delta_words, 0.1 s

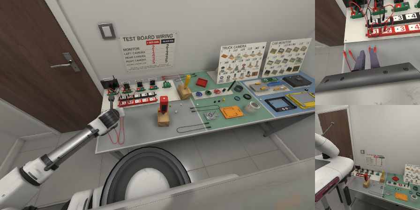R -253 548 375, -23 71 66, 94 -1 33, 15. Base. Head -11 52. Camera 654, 0 79 61, 100 0 0

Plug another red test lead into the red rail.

R down 33 near 1 tipaway 4 cw 5 tipleft 1 B500500500 E500500
